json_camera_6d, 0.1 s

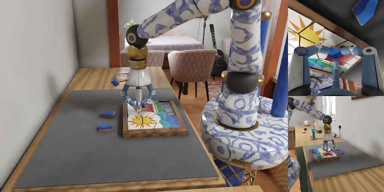R -20 39 863, 1 92 40, -6 -40 91, 30, tips 0 -25 132, 19 12 132, -18 11 132. Base. Camera 407, 0 -93 -37
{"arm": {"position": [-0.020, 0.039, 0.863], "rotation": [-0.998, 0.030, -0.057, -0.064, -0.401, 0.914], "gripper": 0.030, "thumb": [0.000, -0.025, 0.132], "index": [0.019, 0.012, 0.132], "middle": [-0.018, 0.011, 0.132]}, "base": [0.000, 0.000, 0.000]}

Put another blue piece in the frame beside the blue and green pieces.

{"arm": {"position": [0.041, 0.042, 0.857], "rotation": [-0.938, -0.116, 0.328, 0.346, -0.389, 0.854], "gripper": 0.015, "thumb": [0.000, -0.020, 0.130], "index": [0.014, 0.006, 0.128], "middle": [-0.013, 0.008, 0.129]}, "base": [0.000, 0.000, 0.000]}
